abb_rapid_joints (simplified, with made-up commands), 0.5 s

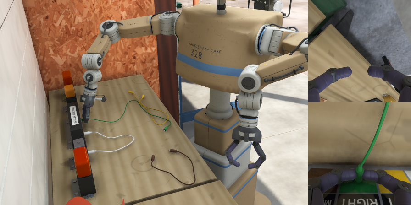R joints 85 57 -110 83 -51 -15 53, 466 -474 830, 31 -12 -94, 46 88 4, 6, tips 0 -12 129, 0 11 130. L joints 113 44 -128 123 -65 -17 99, 387 342 917, 28 13 -95, -43 91 0, 24, tips 0 21 130, 0 -20 131. Torso joints 523. Base. Camera 1160 724 1631, -62 -63 -48, -69 73 -6
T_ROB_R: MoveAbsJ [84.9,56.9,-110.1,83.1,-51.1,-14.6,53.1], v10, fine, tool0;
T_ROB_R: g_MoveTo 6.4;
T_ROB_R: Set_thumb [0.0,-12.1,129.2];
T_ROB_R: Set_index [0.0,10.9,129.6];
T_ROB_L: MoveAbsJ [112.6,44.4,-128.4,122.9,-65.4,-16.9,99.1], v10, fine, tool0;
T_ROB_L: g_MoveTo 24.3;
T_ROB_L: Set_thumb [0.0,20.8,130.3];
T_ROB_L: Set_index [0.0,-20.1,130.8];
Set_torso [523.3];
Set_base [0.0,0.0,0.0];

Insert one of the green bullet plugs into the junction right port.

T_ROB_R: MoveAbsJ [84.7,56.2,-109.9,81.6,-50.7,-14.2,52.6], v20, fine, tool0;
T_ROB_R: g_MoveTo 0.0;
T_ROB_R: Set_thumb [0.0,3.8,118.2];
T_ROB_R: Set_index [0.0,-13.1,111.7];
T_ROB_L: MoveAbsJ [112.5,44.3,-128.4,122.7,-65.4,-16.9,99.0], v10, fine, tool0;
T_ROB_L: g_MoveTo 24.1;
T_ROB_L: Set_thumb [0.0,20.5,129.7];
T_ROB_L: Set_index [0.0,-20.7,130.8];
Set_base [0.2,0.0,0.0];
